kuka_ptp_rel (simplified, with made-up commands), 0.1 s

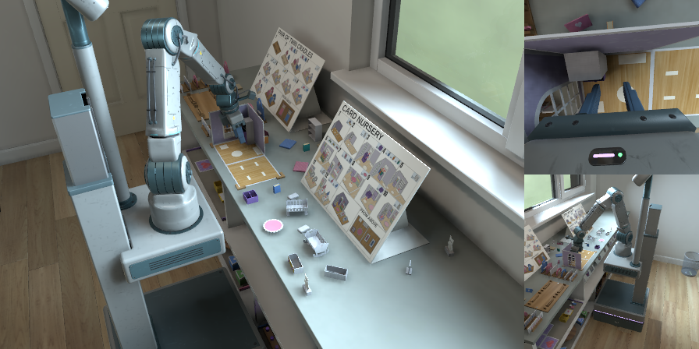R joints -67 19 -23 124 -1 30 46, 380 294 771, 20 1 -98, 0 -100 -1, 39. Torso joints 341. Base. Camera -110 -1229 1710, 29 77 -57, 92 -38 -5

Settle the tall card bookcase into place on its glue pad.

PTP_REL {A1 0.65, A2 0.32, A3 0.15, A4 -0.56, A5 0.26, A6 0.15, A7 -0.67}
